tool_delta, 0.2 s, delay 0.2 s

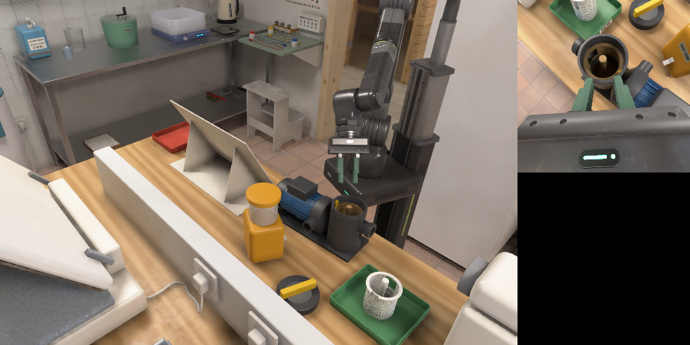R 261 657 915, -1 80 -60, -100 0 1, 30. Base. Camera 854, 0 57 82, 100 0 0

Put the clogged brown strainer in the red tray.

R513499536 B500500500
